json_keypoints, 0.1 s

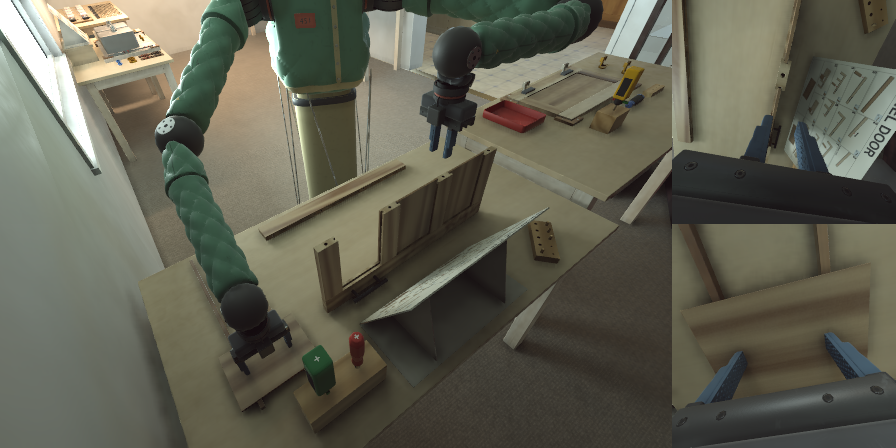R 995 -215 29, 0 0 -100, -49 87 0, 100. L 705 239 352, 0 0 -100, 86 52 0, 30. Base. Camera 1365 -35 782, -72 2 -69, 9 99 -7
{"right": {"points": [995.0, -215.4, 148.9, 1024.4, -267.5, 28.9, 965.4, -163.4, 28.9]}, "left": {"points": [704.4, 238.8, 472.2, 726.1, 251.9, 352.3, 683.6, 226.3, 352.1]}, "base": [0.0, 0.0, 0.000]}

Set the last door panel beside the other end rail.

{"right": {"points": [993.4, -217.0, 145.9, 1022.8, -269.2, 26.0, 963.8, -165.1, 25.9]}, "left": {"points": [705.2, 238.7, 471.7, 726.7, 251.8, 351.8, 684.2, 226.2, 351.6]}}
